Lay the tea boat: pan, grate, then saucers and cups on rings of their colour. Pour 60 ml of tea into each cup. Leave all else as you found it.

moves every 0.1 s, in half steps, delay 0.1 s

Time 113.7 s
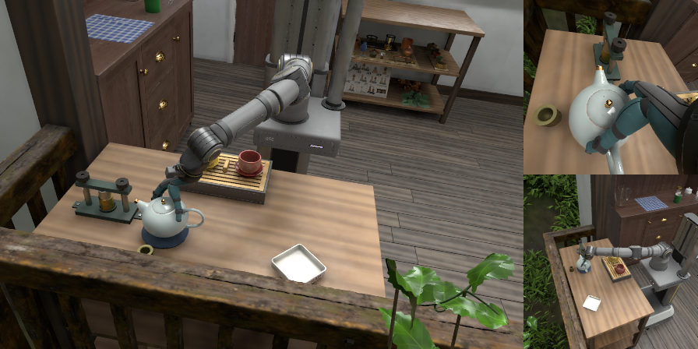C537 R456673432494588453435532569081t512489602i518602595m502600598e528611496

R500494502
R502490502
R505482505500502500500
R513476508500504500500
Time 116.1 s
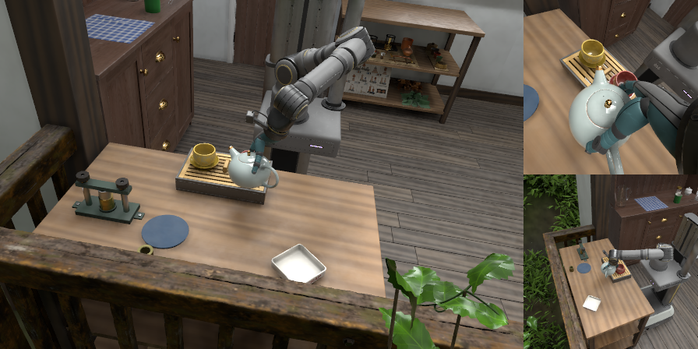C537 R508653461472587459492541591081t512489602i518602595m502600598e571588519

R550506530498518498500
R541516522498514498500
R530520517498510498500
R522518513498508498500
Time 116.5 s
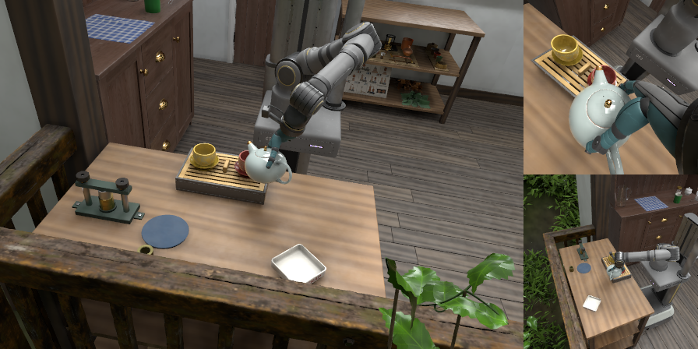C537 R518654467468586461504542591081t512489602i518602595m502600598e576587525

R515512510500506500500
R509508505500504500500
hold
hold
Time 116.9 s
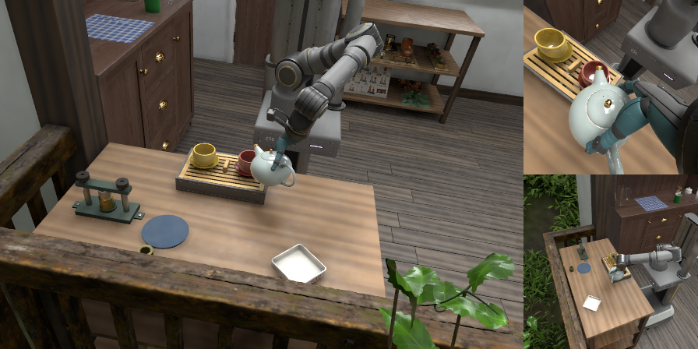C537 R521657468467586462508543590081t512489602i518602595m502600598e578588526

hold
R498496502498500498500
R498498502496500497500
R498498502493500495500
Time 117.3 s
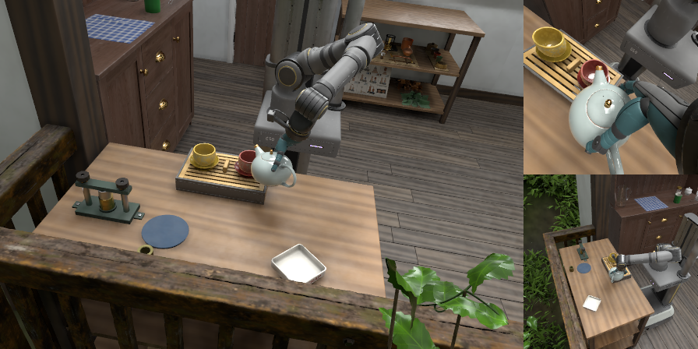C537 R521657468467586462508543590081t512489602i518602595m502600598e578588526

R498500500489500492500
R498500500487500490500
R498500502487500490500
R498500500487500490500e495488509
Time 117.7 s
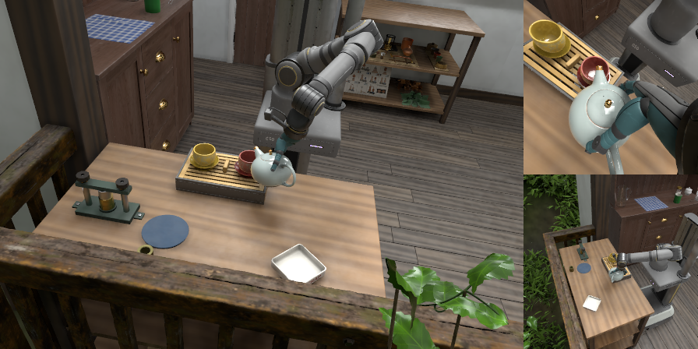C537 R521658468470585457510548587081t513489602i518602595m502600598e577586528

R498500502485500490500
R498500500486500488500
R498500502487502490500
R498500502489500492500
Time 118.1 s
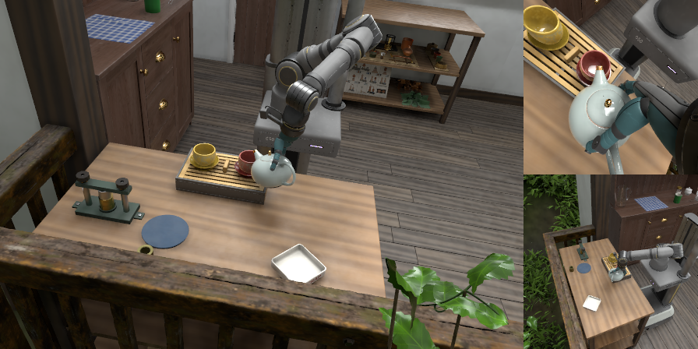C537 R521658468476583449514555582081t513489602i518602595m502600598e576583530

R498498500491500493500
R498496502493500493500
R498494502495500495500
R498494502495500495500
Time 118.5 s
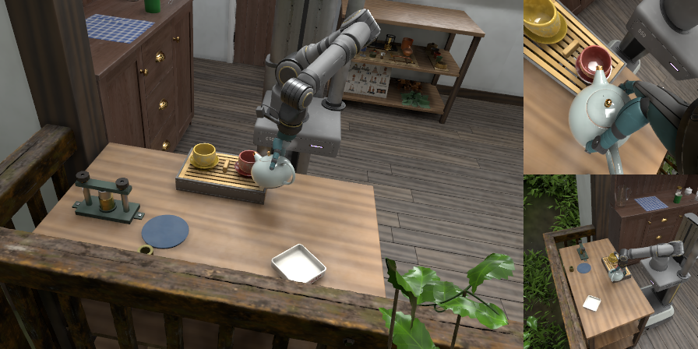C537 R521658468480580444517559579081t513489602i518602595m502600598e574581531

R498494502495500495500
R498494502495500495500
R498494502494500497500
R498494502494500497500
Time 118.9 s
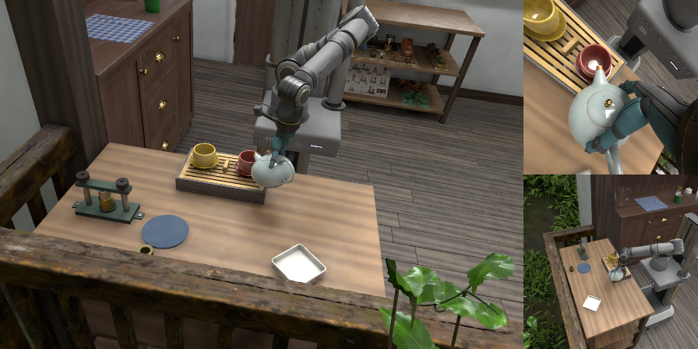C537 R521658468482579441519561577081t513489602i518602595m502600598e573579533

hold
R498496502498500498500
R498496502498500498500
hold
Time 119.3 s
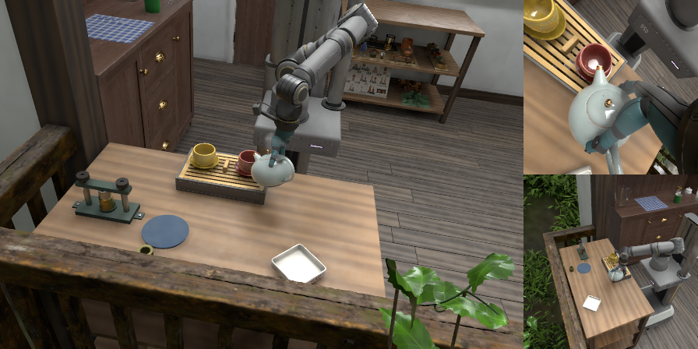C537 R521657468483578439519563575081t513489602i518602595m502600598e572578534

R500494502498500500500
R500494500498500500500
hold
R498496500498500498500
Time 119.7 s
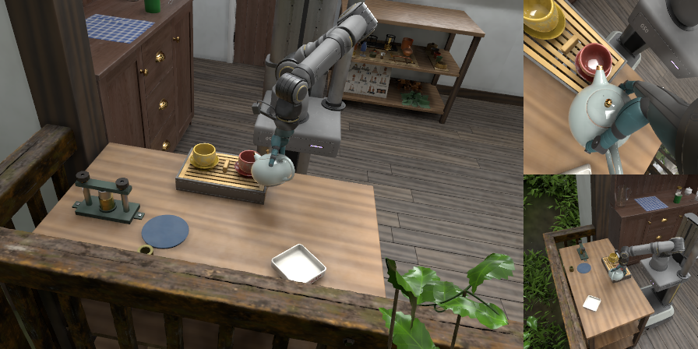C537 R521657468484577439520564575081t513489602i518602595m502600598e572578534

R498496502496500497500
hold
R498496502
R498496502498500498500
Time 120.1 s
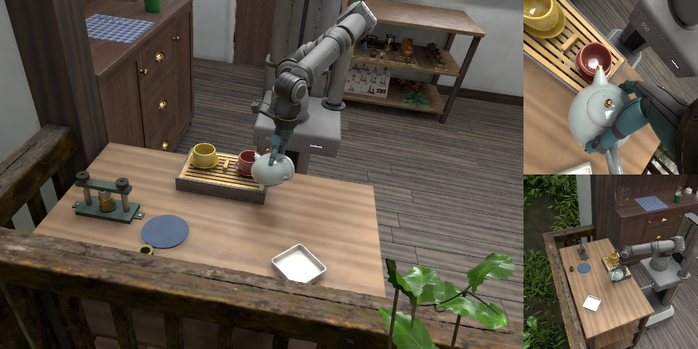C537 R521657468485576437521565573081t513489602i518602595m502600598e571577535

Rt500531503i499477508m501486503
hold
hold
hold
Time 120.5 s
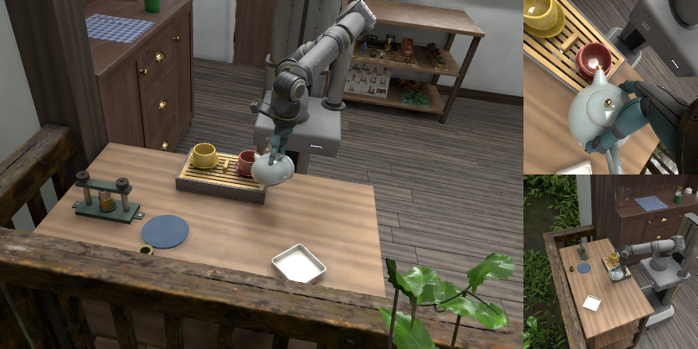C537 R521657468485576436521565573081t513489602i519602596m502600598e571576535

hold
hold
R498496502498500500500
hold
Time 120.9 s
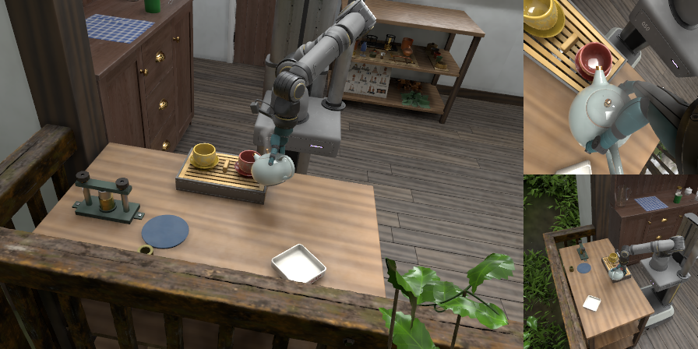C537 R521657468485576437521565573081t513489602i519602596m502600598e571576535

R498494502498500498500
R498494500498500498500
hold
R498496500498500500500
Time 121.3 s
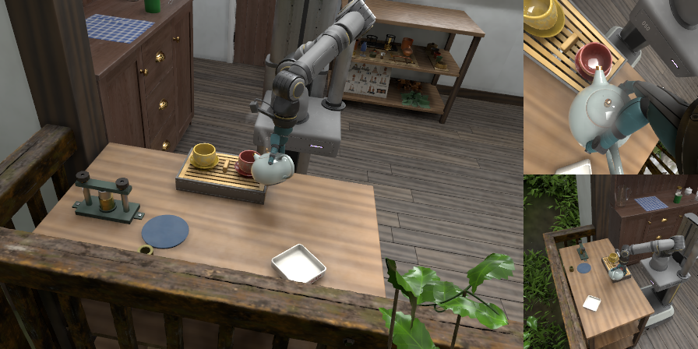C537 R521656468486575436522566572081t513489602i519602596m502600598e571576536

R500496502498500500500
R500496502498500498500
R500496502498500498500
R498496502498500498500
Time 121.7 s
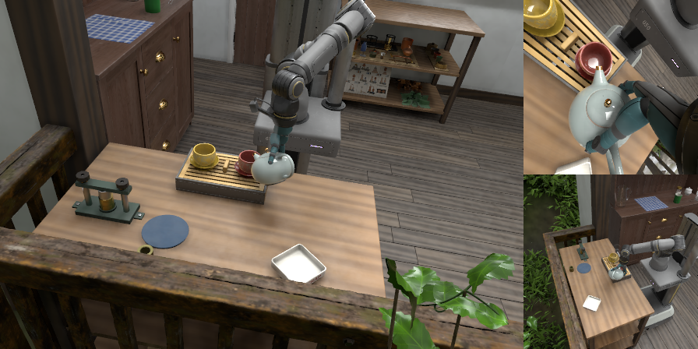C537 R521656469487575435522566571081t513489602i519602596m502600598e570575536

hold
R498496500498500500500
R498496500498500500500
hold
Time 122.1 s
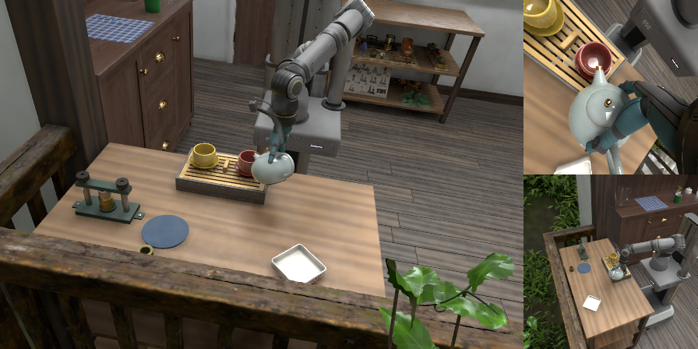C537 R521656469487574434523567571081t513489602i519602596m502600598e570575536

hold
hold
hold
hold
